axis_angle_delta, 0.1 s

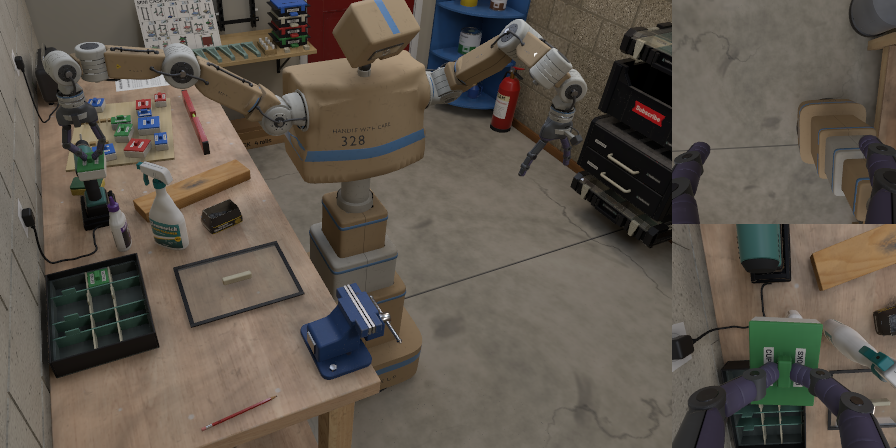R 26 -781 1189, 0 0 -100, 7 100 0, 5, tips 0 -11 145, 0 11 146. L 439 356 1148, 0 0 -100, 0 -100 0, 126, tips 0 75 146, 0 -74 147. Base. Camera 1387 -677 1965, -71 31 -63, 38 92 2

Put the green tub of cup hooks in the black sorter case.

right position: 3.4 0.1 -2.4; rotation: 0.11 0.12 0.99 0.5; gripper: 0.0; thumb: 0.0 2.3 -1.2; index: 0.0 -3.2 -1.9
left position: 0.1 0.0 0.0
